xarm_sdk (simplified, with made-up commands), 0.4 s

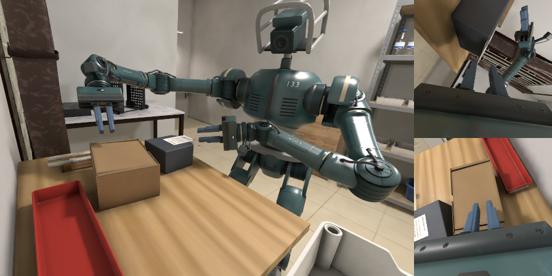R 613 -280 136, 27 65 -71, 92 -39 0, 14. L 352 -152 92, 48 -86 -17, 27 -4 96, 26. Base. Camera 885 218 296, -80 -52 -31, -57 82 8
right.set_servo_cartesian([613.1, -279.6, 135.7, -179.8, -45.1, 67.1])
right.set_gripper_position(110)
left.set_servo_cartesian([352.0, -152.2, 91.6, 100.2, 12.6, 31.1])
left.set_gripper_position(200)
base.move(0.0, 0.0, 0.0)

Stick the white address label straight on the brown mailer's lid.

right.set_servo_cartesian([613.3, -279.5, 136.0, -179.8, -45.1, 67.1])
left.set_servo_cartesian([355.9, -159.3, 86.0, 99.7, 11.7, 31.1])
left.set_gripper_position(223)
base.move(0.2, -0.3, 0.0)
